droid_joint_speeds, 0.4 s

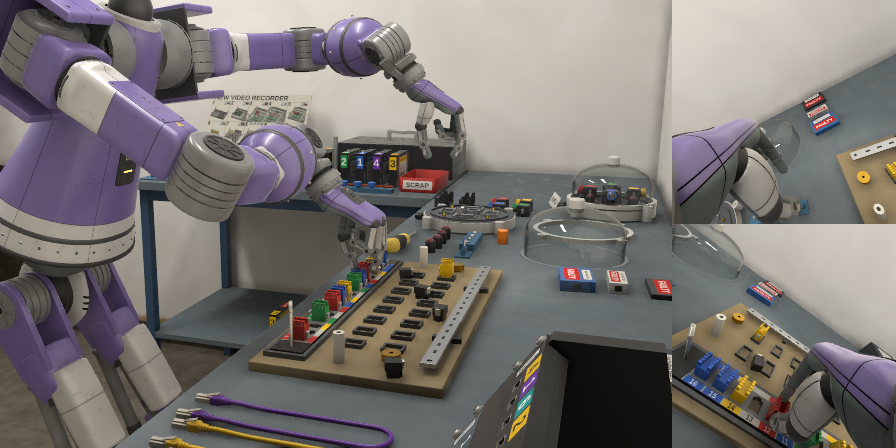R joints 80 9 -89 104 20 -95 91, 437 90 51, 4 1 -100, 100 0 4, 6, tips 15 31 124, 16 60 125, 7 45 63, -10 43 56. L joints 118 71 -96 114 60 -71 62, 516 319 220, 0 0 -100, -97 -25 0, 19, tips 15 -23 125, 15 -70 125, 6 -43 74, -10 -40 66. Torso joints 471. Base. Camera 797 -1075 384, -32 92 -21, 94 33 0

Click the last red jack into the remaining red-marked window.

[0.00, 0.00, -0.05, -0.05, -0.01, 0.06, 0.03, 1.00, 0.000, 0.000, 0.000, 0.000, 0.000, 0.000, 0.000, 0.000, 0.000, 0.000, 0.000, 0.000, 0.00, -0.01, 0.00, -0.01, 0.00, 0.01, -0.01, 0.80, 0.000, 0.000, 0.000, 0.000, 0.000, 0.000, 0.000, 0.000, 0.000, 0.000, 0.000, 0.000, 0.000, 0.000, 0.000, 0.000]
